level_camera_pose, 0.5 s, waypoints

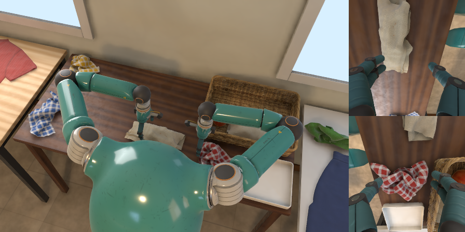R 137 1152 682, -1 100 0, 27 0 96, 104, tips 0 -61 145, 12 60 146, -12 60 147. L -114 1148 755, 0 100 0, -29 0 -96, 92, tips 0 55 145, 12 -54 146, -12 -54 146. Base. Camera 2050, 1 81 58, 100 -2 0
R534788420499600500527500596104t500500500i500500500m500500500 L472787439500600500471500404092t500500500i500500500m500500500 B500500500

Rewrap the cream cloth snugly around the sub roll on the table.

R534788421500600500527500596105 L471787439501600500471500404093m500499500 B485566502
